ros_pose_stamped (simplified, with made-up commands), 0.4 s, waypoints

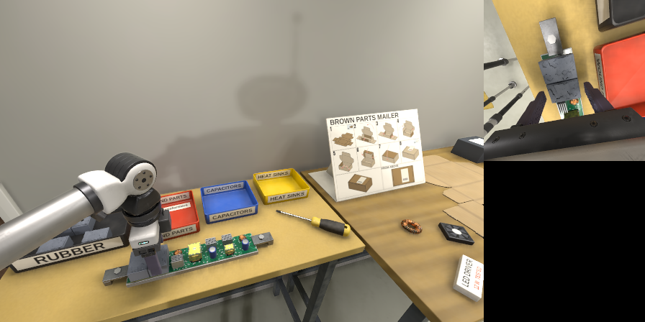R 604 107 903, 0 0 -100, 100 6 0, 73. Base. Camera 258 -19 1338, 84 -18 -51, -21 -98 0
pose: {position: {x: 0.6043, y: 0.1071, z: 0.9031}, orientation: {x: 0.684, y: 0.730, z: 0.001, w: 0.001}}
gripper: {position: 0.0733}
base: {forward: 0.0000, left: 0.0000, turn_left: 0.000}

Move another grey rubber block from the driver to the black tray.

pose: {position: {x: 0.6044, y: 0.1072, z: 0.8867}, orientation: {x: 0.684, y: 0.729, z: -0.001, w: 0.002}}
gripper: {position: 0.0473}
